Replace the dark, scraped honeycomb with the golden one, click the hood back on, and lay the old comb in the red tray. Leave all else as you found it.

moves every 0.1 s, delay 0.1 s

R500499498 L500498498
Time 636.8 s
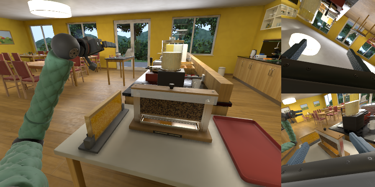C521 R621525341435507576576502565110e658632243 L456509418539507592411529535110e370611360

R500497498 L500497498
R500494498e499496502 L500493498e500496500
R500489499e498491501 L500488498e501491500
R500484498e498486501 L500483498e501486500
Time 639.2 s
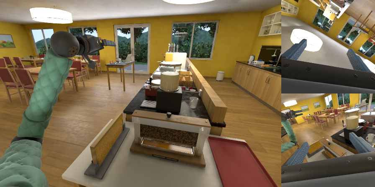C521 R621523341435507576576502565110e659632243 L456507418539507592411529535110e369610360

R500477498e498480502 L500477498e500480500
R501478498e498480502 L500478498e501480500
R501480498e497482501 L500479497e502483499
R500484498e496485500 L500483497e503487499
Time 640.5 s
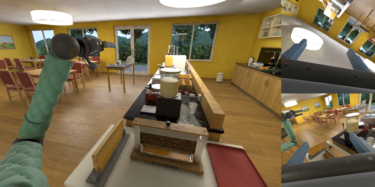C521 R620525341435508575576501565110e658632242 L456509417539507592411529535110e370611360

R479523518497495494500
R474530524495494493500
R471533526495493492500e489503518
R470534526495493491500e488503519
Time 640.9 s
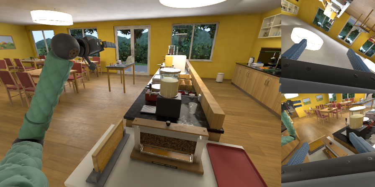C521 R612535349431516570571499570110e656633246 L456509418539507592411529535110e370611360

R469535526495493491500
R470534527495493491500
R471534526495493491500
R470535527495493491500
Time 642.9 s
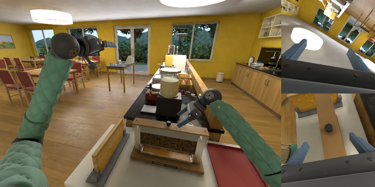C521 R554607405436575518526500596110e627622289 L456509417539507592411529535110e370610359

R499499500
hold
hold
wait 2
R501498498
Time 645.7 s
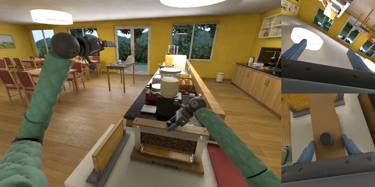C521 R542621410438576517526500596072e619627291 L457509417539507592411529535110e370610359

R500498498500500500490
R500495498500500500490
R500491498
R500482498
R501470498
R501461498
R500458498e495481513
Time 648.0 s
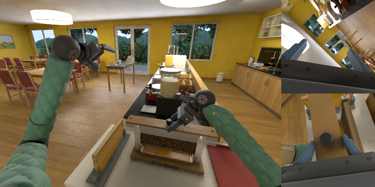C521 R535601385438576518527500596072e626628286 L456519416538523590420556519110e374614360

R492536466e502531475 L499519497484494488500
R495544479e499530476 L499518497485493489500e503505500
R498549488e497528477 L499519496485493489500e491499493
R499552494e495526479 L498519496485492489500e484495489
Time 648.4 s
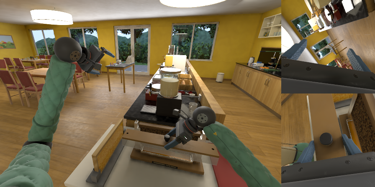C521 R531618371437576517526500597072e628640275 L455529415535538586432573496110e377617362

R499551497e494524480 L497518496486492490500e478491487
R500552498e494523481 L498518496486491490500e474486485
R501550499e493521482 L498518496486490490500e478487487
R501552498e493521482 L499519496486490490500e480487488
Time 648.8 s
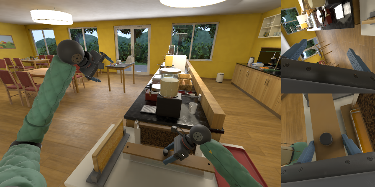C521 R531638370437576517526500597072e627650265 L454537415532548581443579475110e369613356

R501552499e492519483 L499519496486489490500e484490489
R501550499e492518485 L498519496486489490500e483487488
R501545498e492515487 L498518495486488491500e486488490
R501534498e493511491 L498518495487488492500e486488491
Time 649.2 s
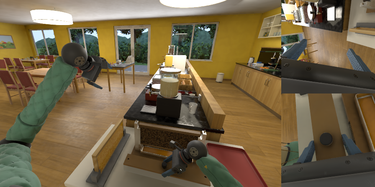C521 R531663370437576516526500597072e625658257 L453547414527561574464578449110e361608352

R500521499e494507496 L499514496489489493500e488488492
R500514499 L499511497492492495500e491492494
R500508499 L499506497495495497500
R501502499
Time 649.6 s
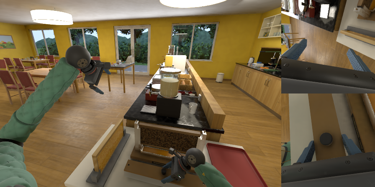C521 R531672370438576516526500597072e623663253 L453552413523569569478573435110e356603349

hold
L501498498500500500500
hold
R500500499500500500525
L500498499
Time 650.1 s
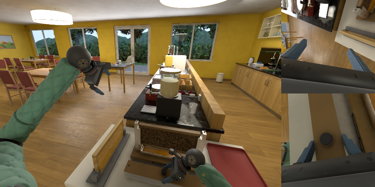C521 R532673370438576517526500597072e623663253 L453554413523570568480571433110e356603349

hold
hold
hold
L500498497
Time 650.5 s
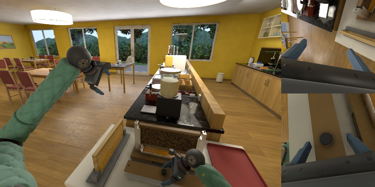C521 R532674371438576516526500597097e623663253 L453554413523570568480571433110e356603349

R500497498
R501492498 L500502498499498498500
R503484498 L500507498499496497500
R505471498 L499515497498492494500e498511492
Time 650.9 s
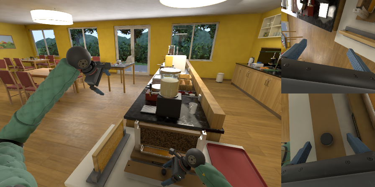C521 R532672370438576516526500597097e623663253 L453555413523570567482571432110e357604349

R506459497 L498521497496489492500e494512488
R507451496 L497526496495487490500e498518487
R509445496 L498529496495485489500e497520486
R510444497 L498531496495485489500e494517483
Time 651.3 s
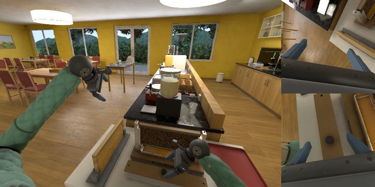C521 R534655370438576517526500597097e627658257 L452565412521571567503568427110e356610345

R509444497 L498530496495485489500e497519485
R510443499 L497530496495485489500
R510445502 L498530496495485489500e500521485
R513446511 L498531497495485488500e496512482
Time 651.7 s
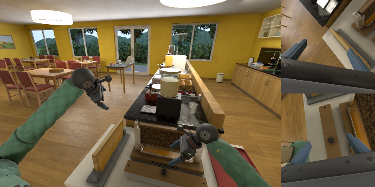C521 R538632369438576517526500597097e631648264 L451578412518573566529560426110e355619339

R514452520 L497530496495485488500e498516482
R516460531 L497531496494485489500e505525486
R516472540 L498530496495485489500e510528487
R516484547 L499530497495485489500
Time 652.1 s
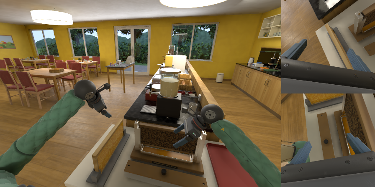C521 R545615380438576516526500597097e633636274 L450591411516575564554548430110e355628332

R516493550 L498530496495485489500
R514499547e483483527 L498530496495485489500
R513501543e482485525 L498531495495485488500
R508502530 L498529496495485489500
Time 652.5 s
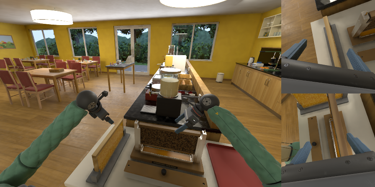C521 R550612400437576516525501597097e628627285 L449605410514577562575532442110e360641324

R505499519 L498529496495485489500
R503500508 L498529496495485489500
L498530495495486489500
L499528496495486490500
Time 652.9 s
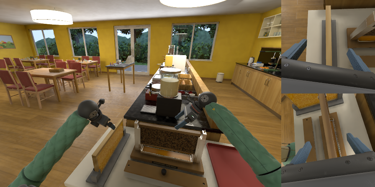C521 R553613407437576516526501597097e625623290 L448617409514580559590515458110e366654316

L499526497495487490500
L499518498497491493500
L499511498498494496500
L499504498499497498500
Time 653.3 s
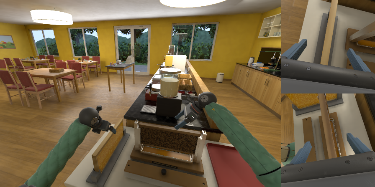C521 R552613408438576516526500597097e625623290 L447628408515581556596501473110e373664308

L500500498
hold
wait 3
L500497498
L500496497
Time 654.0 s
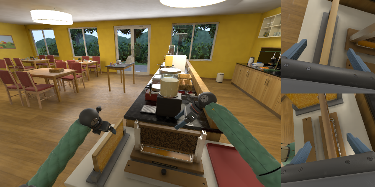C521 R552613408438576516526500597097e625623290 L447628408515581556597500474110e374665307

hold
hold
hold
R497502499501500500463 L501502502500500500460
R494506500 L502507505500500500460
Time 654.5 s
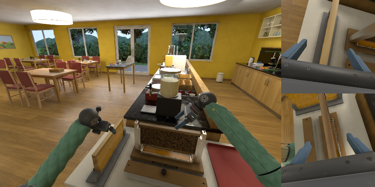C521 R552613408438576517526500597097e625623290 L447628408515581556597500474110e374665307

R488514502 L504515511501500500460
R483519503 L505522515501500500460
R480523504500500501500 L505526518500500500479
R482521504 L505524517
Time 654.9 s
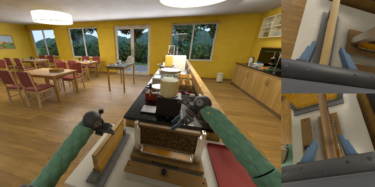C521 R547620409437576517526500597060e622626290 L449636414515581556597500474059e375666306

R488515502 L504516512
R491509500 L503510506
L501503502
hold
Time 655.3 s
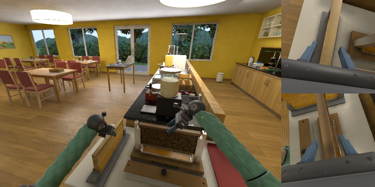C521 R542626410437576517526500597060e619629291 L450643418515581556597500474060e377668306

hold
hold
R500499499500501500460 L500498499500500499460
R500499499500501500460 L500498499500500499460
R500498499500500500460 L500498498501500500460
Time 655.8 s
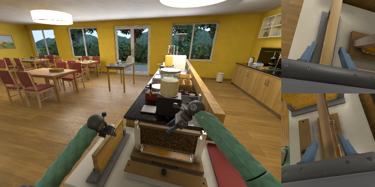C521 R542626410437576517526500597060e619629291 L450643419515581556597500474060e377668306

R500498498500500500460 L500498498501500501460
R500498498500500500474 L500498498500500500474
L500498499
R500497499 L500497499
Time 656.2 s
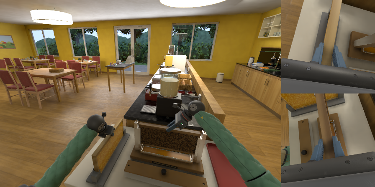C521 R542626410437576517527500596025e619629291 L450643418515581557597500474025e377668305

R500492499 L500492499
R500484498e495494507 L500484499
R501469498e496488510 L500468498
R501456498e497480513 L501453498
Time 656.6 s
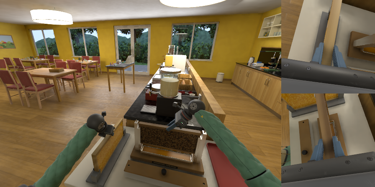C521 R542624410437576517527501596025e619628291 L450642418515582555597499474025e377667306

R501445497e498473516 L500441497502501500500
R500443497 L500438497502503500500
R500443498 L501439498502504500500
R500443499 L501439499502505500500
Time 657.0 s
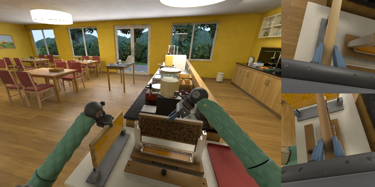C521 R542605410437576517527500596025e619619296 L450622418516582554596499472025e376660320

R502444498e495470516 L501440499503506499500
R504446497501501500500 L500441498503506499500e490465532
R513450493501506500500 L501441497502506500500e478453530
R524456489501510500500 L501441497502506500500e480450529
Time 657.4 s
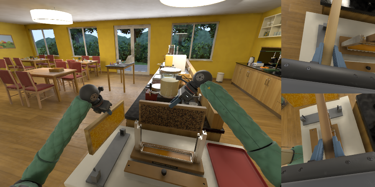C521 R542583410437576517527500596025e620606301 L451600417522582553593499464025e374648334

R536471486500514501500 L507441497502508500500
R542485484500517501500 L514442497502511500500
R547495483500519500500 L524452497502514500500e488452524
R546498483500519500500 L533465497502516499500e476443513
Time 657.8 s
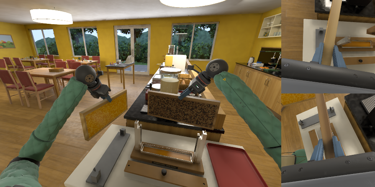C521 R556571405442576529545500589025e630602295 L454578417528582550588499453025e369628347

R544499483500518500500 L539479496502517499500e473441507
R545499482500518500500 L542488495501518500500e482449509
R546498482500518500500 L543494494501518501500
R548498482500519500500e521508474 L545495494501519501500
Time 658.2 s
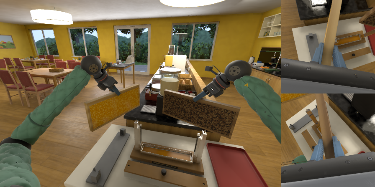C521 R572571400451576542565500576025e642605284 L467569417539581544576498435025e361607352

R543499483500517500500 L541495495501517500500e501465514
R537499485500515500500 L536495496501515500500e501465513
R535497485501514500500 L532495495501514500500e512483517
R537497484501515500500 L533495495501514500500
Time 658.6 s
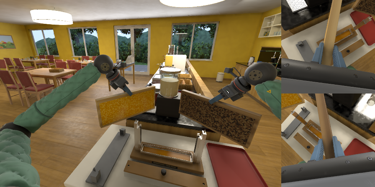C521 R592571393465576554584500554025e651608273 L486569415550581531554499416025e360592357

R541499483500516500500 L538495495500516499500
R545500483500517500500 L543495495500517499500
R546502482500518501500 L545496494501518498500
R543507482500519502500e510510478 L545495493501518498500
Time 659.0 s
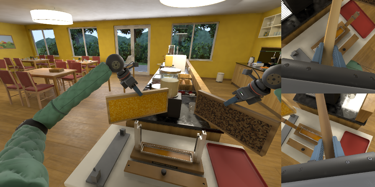C521 R606571388477576561593500536025e659608262 L500569414555581520536499407025e376597369

R540514482500519503500e507516477 L544495493501518498500
R533526484500517505500e503524476 L543494493500518499500
R526538488500516506500 L543495493500518499500
R517548492501513508500 L543496494500518499500
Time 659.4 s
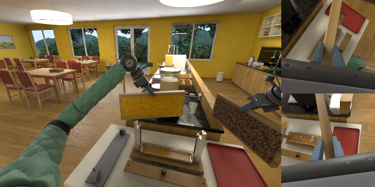C521 R623576381491576565599503510025e662614251 L518569412559581505509499400025e395604379

R509551495501510508500 L542496495501517498500
R504552497501509509500 L535504495500515497500
R501553497501509509500 L528513495500513497500
R500552497501508509500e483538484 L515516497499507497500
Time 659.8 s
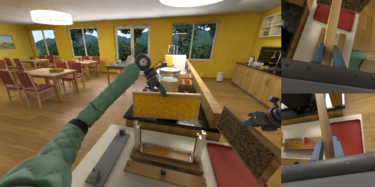C521 R630600379495574567598516490025e659628240 L537570410559580488480500402025e414608385

R500551498501507509500e481537485 L504512498
R500550498501507509500 L498505498
R501544497501507508500 L498499498
R502533497500505506500 L499495498500500499500
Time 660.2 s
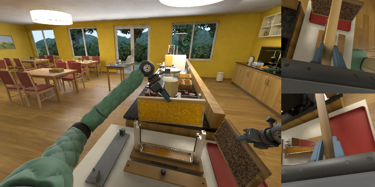C521 R630622379493572569594528480025e653643232 L541578410560578483474499404025e416612384

R502520498500503503500
R501508499
L499496499500500499500
R500497498500500501500
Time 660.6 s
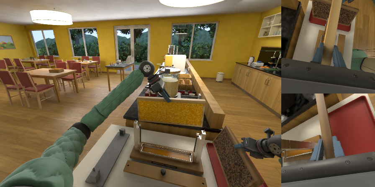C521 R630633379493572569591533475025e650649228 L541578410560578483474499404025e416612384

R500497498
L500495498
R500497498501500500500
hold
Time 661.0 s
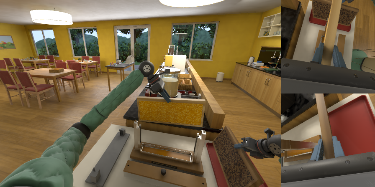C521 R630633379492572569591534475025e650649228 L541578410560578483474500404025e416613384

L500500498
L500510498
L500520498
L499525499
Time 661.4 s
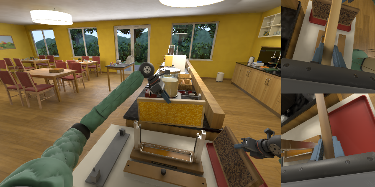C521 R630633379492572569591534475025e650649228 L541580410561578483474500404025e415614383

L499524499
L500518498
L500510497
L499506498
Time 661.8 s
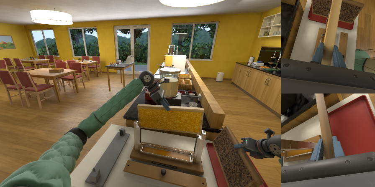C521 R630633378492572569591534475025e650649228 L541591410560578483474500404025e411619380

L498502498500500500500
L497500499
L498500499501500501500
L500502499501500502500
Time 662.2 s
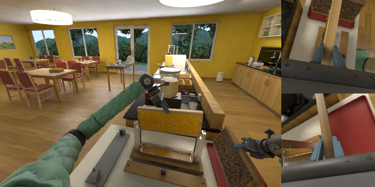C521 R630633379492572569591534475025e650649228 L541595410560578483474500404025e410620379

L502506497501500502500
L503512497500500502500
L503519497500500502500
L502527498
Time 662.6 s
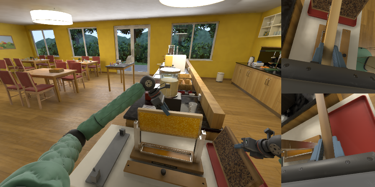C521 R630633379492572569591534475025e650649228 L542600410557581484474500404025e410621378

L501534498
L499537498
L499535498
L499528498
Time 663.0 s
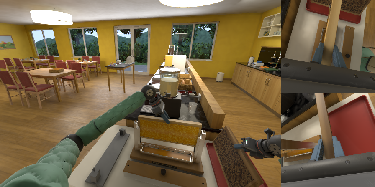C521 R630633379492572569591534475025e650649228 L542615410557581484474500404025e407626374

L500520498
L500513498
L499506498
L499500499
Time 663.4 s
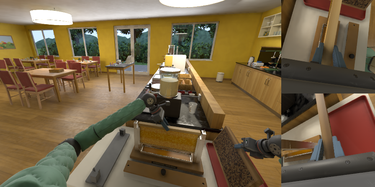C521 R630633379492572569591534475025e650649228 L543626409556581484474500404025e405630371

L499496499
hold
hold
L500499499500500500535
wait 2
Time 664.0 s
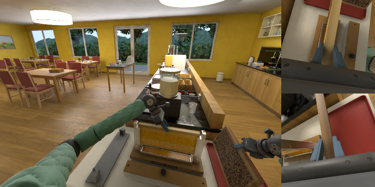C521 R630633379492572569591534475025e650649228 L542627410556581484474499404025e405630371

hold
hold
hold
L499496498
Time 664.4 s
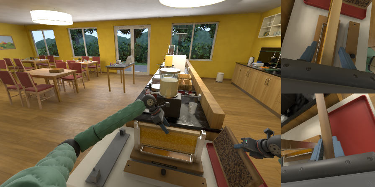C521 R631633379492572569591534475025e650649229 L542627410556581484474499404060e405630371

L496491499
L490483500
L483473501501499500500
L479470494501497500500
